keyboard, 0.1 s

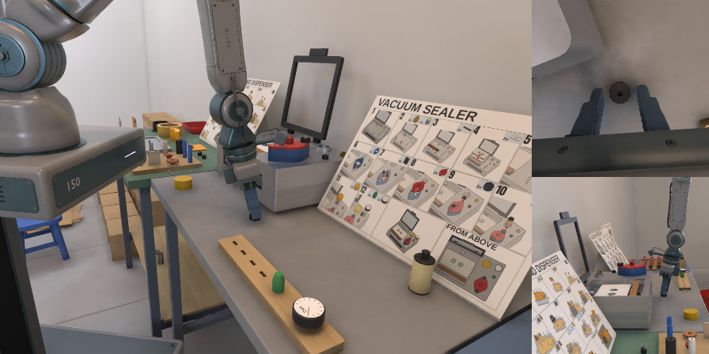R -17 313 698, 22 97 5, 23 0 -97, 36. Camera 337, 1 32 95, 100 -3 0

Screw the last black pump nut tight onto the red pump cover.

> f3
